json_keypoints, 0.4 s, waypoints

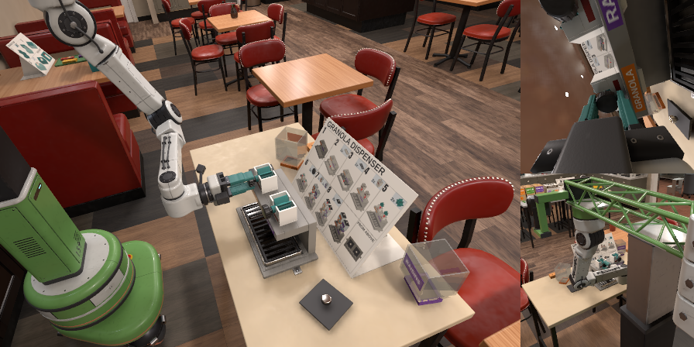R 692 -316 946, 100 1 1, 0 19 -98, 36. Base. Camera 556 -1012 1549, 19 75 -63, 95 -31 -9
{"arm": {"points": [572.5, -317.3, 945.3, 692.4, -321.5, 973.5, 692.6, -310.8, 918.3]}, "base": [0.0, 0.0, 0.000]}

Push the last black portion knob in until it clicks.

{"arm": {"points": [572.6, -317.3, 945.2, 692.5, -322.9, 980.7, 692.6, -309.3, 910.5]}}
